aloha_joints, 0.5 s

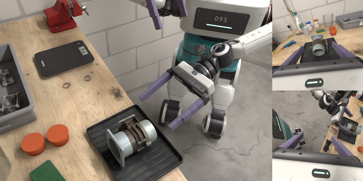R joints -47 120 108 112 -50 97 -173, 328 -173 232, 30 42 -86, 88 -48 8, 128. L joints 126 4 -125 87 38 -22 -81, 640 -144 115, 74 -58 -35, -64 -77 -7, 128. Torso joints 217. Camera 1087 -74 684, -65 -20 -73, -28 96 0
[2.206, 0.069, -2.189, 1.525, 0.667, -0.392, -1.422, 1.00, -0.826, 2.098, 1.882, 1.962, -0.879, 1.690, -3.015, 1.00, 0.217]

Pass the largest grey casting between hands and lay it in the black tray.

[2.260, 0.081, -2.204, 1.563, 0.711, -0.382, -1.430, 1.00, -0.825, 2.099, 1.882, 1.961, -0.880, 1.691, -3.015, 1.00, 0.217]
